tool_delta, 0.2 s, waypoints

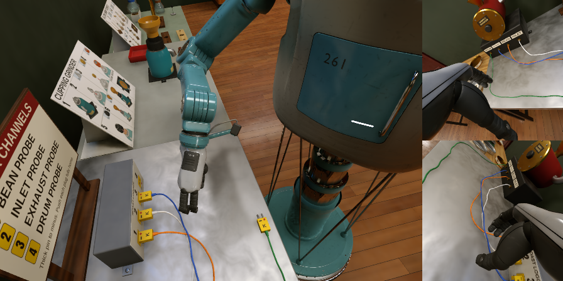R -80 501 300, -6 100 2, -27 1 -96, 50, tips 15 14 124, 21 79 126, 4 79 126. L 206 355 34, 0 100 0, 69 0 72, 96, tips 15 12 123, 21 -106 124, 4 -106 125. Base. Camera 600, -6 72 69, 100 9 0

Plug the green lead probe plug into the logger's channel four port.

R542500497502499529501t500500500i500500500m500500500 L500500500
